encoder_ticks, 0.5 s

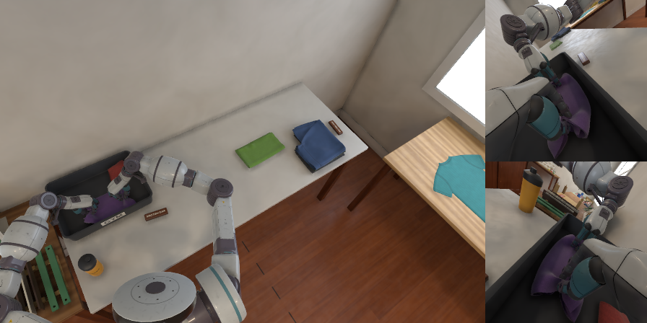R joints 113 33 -71 80 105 -71 -47, 828 -31 45, 0 5 -100, 1 100 5, 2, tips 27 42 154, 31 66 156, 5 65 154. L joints 126 42 -92 80 124 -65 -60, 827 132 45, 0 -5 -100, 1 100 -5, 4, tips 14 -43 152, 29 -66 153, 6 -71 156. Torso joints 273. Base. Camera -54 -61 1546, 41 -36 -84, -55 -83 8
3336,2418,1242,2961,3246,1236,1512,2,27,42,154,31,66,156,5,65,154,3482,2523,1006,2958,3457,1304,1364,4,14,-43,152,29,-66,153,6,-71,156,273,0,0,2048

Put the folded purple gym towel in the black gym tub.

3332,2415,1241,2955,3243,1237,1506,0,24,71,143,28,45,147,6,58,150,3476,2520,1006,2953,3454,1306,1361,0,24,-69,143,29,-52,148,7,-58,150,273,0,0,2048
